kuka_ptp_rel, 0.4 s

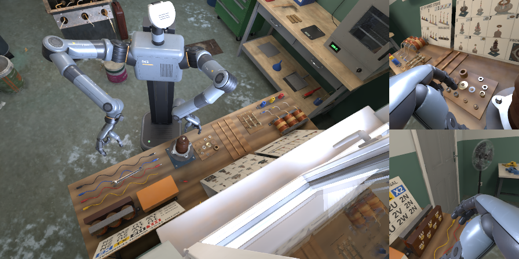R joints 112 82 -114 123 -131 63 -28, 578 -214 324, 55 34 -76, 52 -86 -1, 72, tips 17 2 124, 28 91 125, 6 91 124, -13 40 66. L joints 107 50 -130 127 -111 77 14, 374 225 148, 28 -3 -96, -2 -100 2, 49, tips 17 -2 124, 27 -90 125, 6 -44 75, -13 -40 66. Torso joints 743. Base. Camera 987 66 1344, -46 13 -88, 4 99 12

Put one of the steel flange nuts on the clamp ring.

R: PTP_REL {A1 -0.04, A2 0.12, A3 -0.08, A4 0.08, A5 -0.14, A6 -0.08, A7 0.06}
R: GRIP(71.9)
L: PTP_REL {A1 -13.36, A2 15.24, A3 -0.29, A4 -0.19, A5 -17.08, A6 -0.25, A7 -12.67}
L: GRIP(26.0)
L: SET_thumb({thumb_x 0.3, thumb_y -15.0, thumb_z -14.9})
L: SET_index({index_x -1.2, index_y 17.1, index_z -15.9})
